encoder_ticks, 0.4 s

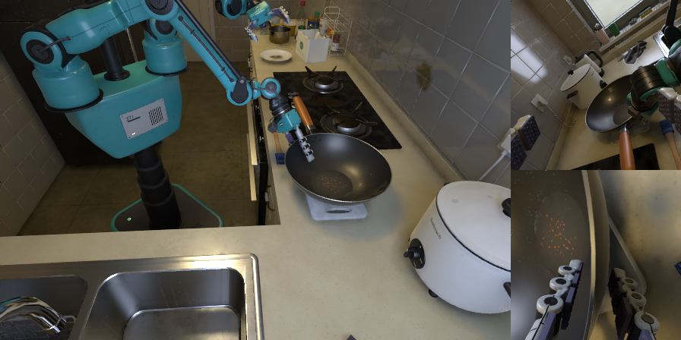R joints -45 70 143 -33 62 -31, 646 264 52, 67 -2 -74, -74 9 -67, 30. L joints 75 26 157 82 106 62, 349 426 368, 86 -50 -13, -51 -75 -43, 116. Torso joints 299. Camera 1004 -410 656, -49 56 -67, 75 66 1
1534,2846,3680,1667,2758,1699,30,2904,2344,3829,2983,3248,2754,116,299

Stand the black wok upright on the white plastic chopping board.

1525,2814,3689,1662,2762,1709,30,2905,2343,3829,2983,3249,2754,116,299
